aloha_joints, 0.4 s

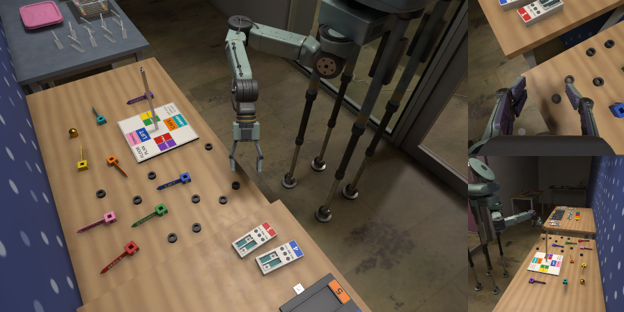R joints 65 94 -88 127 90 -54 9, 688 107 128, 33 47 -82, 82 -57 -1, 72. Torso joints 607. Base. Camera 1107 612 944, -38 -53 -76, -81 59 0
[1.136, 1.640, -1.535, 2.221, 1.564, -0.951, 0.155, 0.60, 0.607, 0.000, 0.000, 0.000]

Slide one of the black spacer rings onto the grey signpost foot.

[1.171, 1.542, -1.677, 2.161, 1.462, -0.887, 0.041, 0.37, 0.606, 0.000, 0.000, 0.000]
